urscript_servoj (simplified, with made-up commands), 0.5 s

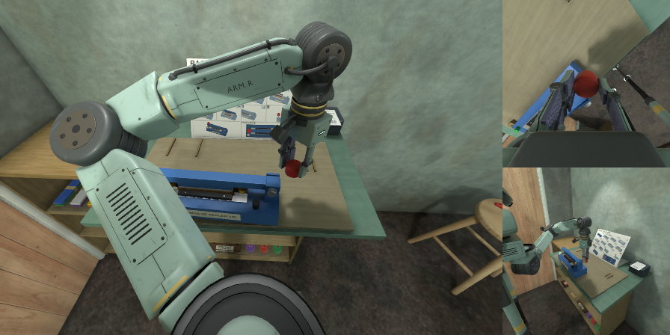R joints -45 106 63 121 -118 -103 -30, 563 -120 178, 1 -1 -100, -80 -60 0, 39. Torso joints 608. Base. Camera 236 -3 518, 69 -2 -73, -4 -100 0
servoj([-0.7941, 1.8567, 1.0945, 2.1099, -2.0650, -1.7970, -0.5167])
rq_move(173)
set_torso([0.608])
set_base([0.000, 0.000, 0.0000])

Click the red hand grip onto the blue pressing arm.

servoj([-1.2149, 1.8721, 1.0548, 2.0922, -2.1083, -1.8308, 0.2202])
rq_move(198)
set_base([0.000, 0.000, -0.0002])
